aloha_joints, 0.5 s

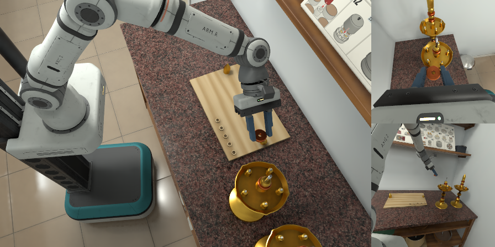R joints 6 33 88 -50 56 -81, 672 -206 348, 14 -65 -75, -98 -22 0, 37. Torso joints 605. Base. Camera 456 -515 1060, 2 45 -89, 100 -8 -2
[0.106, 0.567, 1.542, -0.866, 0.975, -1.409, 0.33, 0.605, 0.000, 0.000, 0.000]

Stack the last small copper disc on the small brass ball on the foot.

[0.273, 0.603, 1.416, -0.834, 0.922, -1.607, 0.23, 0.605, 0.000, 0.000, 0.000]
